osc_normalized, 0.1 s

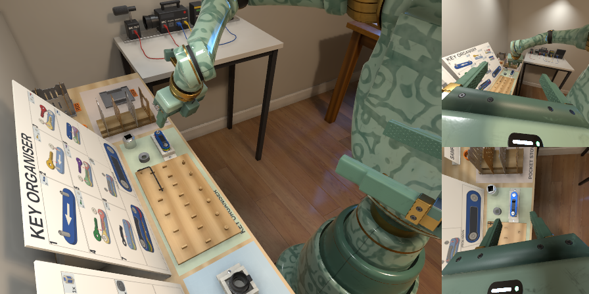R 430 -423 136, 13 -47 -88, -97 -25 -1, 60. L 341 17 354, 21 -97 -7, -97 -20 -12, 110. Base. Camera 613 134 577, -37 -63 -69, -87 50 1

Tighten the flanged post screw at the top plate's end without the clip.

[-0.003, 0.002, 0.003, -0.009, -0.002, 0.015, -0.09, 0.000, 0.000, 0.000, 0.000, 0.000, 0.000, -1.00, 0.000, 0.000, 0.000]
